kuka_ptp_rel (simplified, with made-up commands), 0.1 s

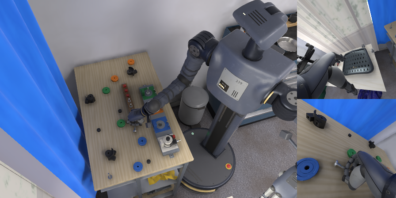R joints -6 12 -6 114 -18 -84 53, 440 -305 4, 0 0 -100, 70 -72 0, 0, tips 18 37 105, 19 54 107, 6 43 70, -10 40 62, -21 39 56. L joints 79 96 -47 133 90 -83 39, 380 360 400, 0 0 -100, -100 0 0, 96, tips 15 12 123, 21 -106 124, 4 -106 125, -13 -107 122, -28 -104 102. Torso joints 845. Base. Camera 809 235 1199, -38 -43 -82, -75 66 0

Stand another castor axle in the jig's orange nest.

R: PTP_REL {A1 0.56, A2 0.38, A3 -0.50, A4 0.35, A5 -0.01, A6 -1.13, A7 -1.15}
R: SET_middle({middle_x 0.0, middle_y 0.1, middle_z -1.8})
R: SET_ring({ring_x 0.1, ring_y 0.0, ring_z -1.3})
L: PTP_REL {A1 -0.03, A2 0.02, A3 -0.04, A4 -0.03, A5 -0.02, A6 0.06, A7 -0.03}
